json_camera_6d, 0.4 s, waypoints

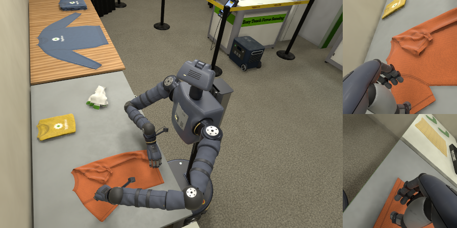R -90 289 1371, -8 71 70, 40 66 -63, 22, tips 15 29 124, 21 65 126, 4 65 125, -12 66 122, -28 68 109. L -314 426 1150, -8 71 70, 78 48 -40, 43, tips 15 -20 124, 21 -77 125, 4 -80 125, -12 -78 122, -27 -80 109. Base. Camera 2026, 8 -72 -69
{"right": {"position": [-0.090, 0.289, 1.371], "rotation": [0.913, -0.228, 0.339, 0.401, 0.665, -0.631], "gripper": 0.022, "thumb": [0.015, 0.029, 0.124], "index": [0.021, 0.065, 0.126], "middle": [0.004, 0.065, 0.125], "ring": [-0.012, 0.066, 0.122], "little": [-0.028, 0.068, 0.109]}, "left": {"position": [-0.314, 0.426, 1.150], "rotation": [0.616, -0.516, 0.596, 0.784, 0.476, -0.399], "gripper": 0.043, "thumb": [0.015, -0.020, 0.124], "index": [0.021, -0.077, 0.125], "middle": [0.004, -0.080, 0.125], "ring": [-0.012, -0.078, 0.122], "little": [-0.027, -0.080, 0.109]}, "base": [0.000, 0.000, 0.000]}

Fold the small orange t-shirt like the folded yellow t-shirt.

{"right": {"position": [-0.074, 0.311, 1.323], "rotation": [0.913, -0.228, 0.339, 0.401, 0.663, -0.632], "gripper": 0.029, "thumb": [0.015, 0.024, 0.124], "index": [0.021, 0.069, 0.126], "middle": [0.004, 0.069, 0.125], "ring": [-0.012, 0.070, 0.122], "little": [-0.028, 0.072, 0.109]}, "left": {"position": [-0.329, 0.447, 1.138], "rotation": [0.616, -0.511, 0.600, 0.784, 0.472, -0.403], "gripper": 0.042, "thumb": [0.015, -0.019, 0.125], "index": [0.021, -0.075, 0.125], "middle": [0.004, -0.075, 0.125], "ring": [-0.012, -0.076, 0.122], "little": [-0.027, -0.078, 0.109]}, "base": [0.000, 0.000, 0.000]}
